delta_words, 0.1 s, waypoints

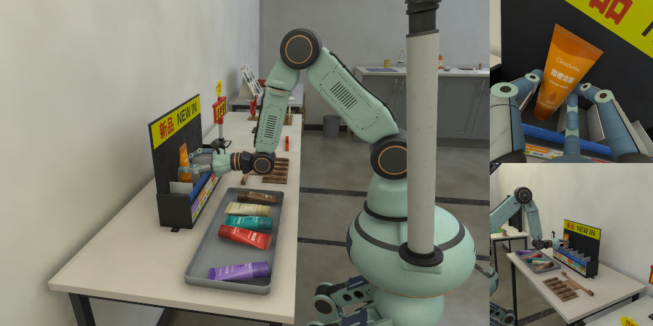R -189 410 966, -98 11 17, 18 6 98, 33, tips 0 -55 148, 8 6 148, -6 6 147. Base. Camera 567, 0 39 92, 100 1 0

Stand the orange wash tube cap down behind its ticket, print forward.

R down 2 tipaway 0 open 1t500494500i502499500m498501500 B500500500
